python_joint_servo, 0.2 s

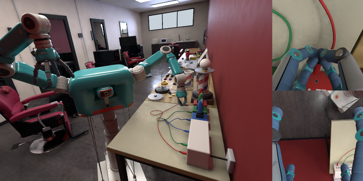R joints 125 63 -70 91 129 -115 -24, 365 -205 439, 0 0 -100, 0 100 0, 126, tips 0 -73 123, 72 0 123, 0 72 123, -72 0 123. L joints 75 131 -108 130 86 -54 25, 199 565 41, 4 8 -100, -98 -21 -6, 1, tips 0 7 121, 7 0 122, 0 -8 122, -15 0 122. Torso joints 399. Base. Camera 1017 -28 574, -90 25 -37, 30 95 -9
right.servo_j([2.173, 1.105, -1.214, 1.594, 2.259, -2.008, -0.411])
right.gripper.move(0.126)
right.move_thumb(0.000, -0.073, 0.123)
right.move_index(0.072, 0.000, 0.123)
right.move_middle(0.000, 0.072, 0.123)
right.move_ring(-0.072, 0.000, 0.123)
left.servo_j([1.303, 2.290, -1.891, 2.263, 1.494, -0.934, 0.440])
left.gripper.move(0.001)
left.move_thumb(0.000, 0.007, 0.121)
left.move_index(0.007, 0.000, 0.122)
left.move_middle(0.000, -0.008, 0.122)
left.move_ring(-0.015, 0.000, 0.122)
torso.move(0.399)
base.move(0.000, 0.000, 0.000)

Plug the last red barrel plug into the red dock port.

right.servo_j([2.173, 1.104, -1.214, 1.593, 2.259, -2.008, -0.412])
left.servo_j([1.302, 2.279, -1.893, 2.238, 1.506, -0.929, 0.422])
left.gripper.move(0.000)
left.move_thumb(0.000, 0.005, 0.121)
left.move_index(0.003, 0.000, 0.120)
left.move_middle(0.000, -0.003, 0.119)
left.move_ring(-0.009, 0.000, 0.120)
